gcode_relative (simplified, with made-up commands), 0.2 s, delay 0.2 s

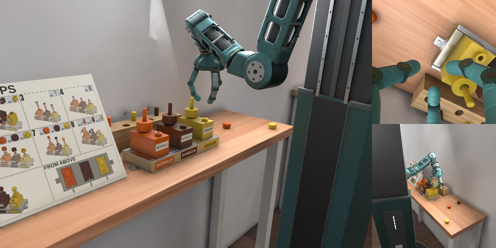R 104 -340 144, 1 -1 -100, 93 36 1, 39, tips 0 -30 151, 24 14 151, -23 13 151. Base. Camera 705 587 397, -47 -83 -30, -88 48 4

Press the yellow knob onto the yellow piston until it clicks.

G91 G1 X-45.8 Y-0.1 Z-12.1 A0.1 B0.0 C-2.0 S40.2
M100 (thumb) 0.0 -2.5 1.3
M100 (index) 6.4 3.1 2.4
M100 (middle) -6.4 3.6 2.4
